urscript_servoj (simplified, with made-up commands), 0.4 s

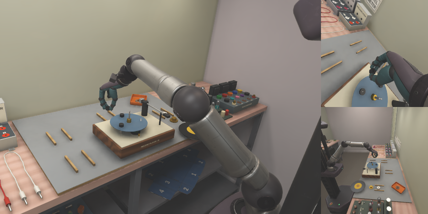R joints -41 46 -64 62 62 61 -37, 699 153 195, 1 1 -100, 94 35 1, 14, tips 15 31 124, 24 60 126, 6 60 125, -10 43 56, -22 42 51. Torso joints 591. Base. Camera -115 644 637, 65 -64 -41, -66 -74 11
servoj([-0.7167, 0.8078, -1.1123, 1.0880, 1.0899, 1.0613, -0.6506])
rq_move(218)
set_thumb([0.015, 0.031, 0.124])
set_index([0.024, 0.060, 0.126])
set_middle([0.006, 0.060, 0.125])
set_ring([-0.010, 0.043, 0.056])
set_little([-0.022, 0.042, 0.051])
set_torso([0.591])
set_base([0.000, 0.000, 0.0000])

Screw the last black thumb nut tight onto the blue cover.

servoj([-0.6364, 0.6838, -1.1510, 1.3115, 1.1043, 1.0651, -0.8800])
rq_move(255)
set_thumb([0.016, 0.044, 0.120])
set_index([0.022, 0.053, 0.123])
set_middle([0.006, 0.055, 0.123])
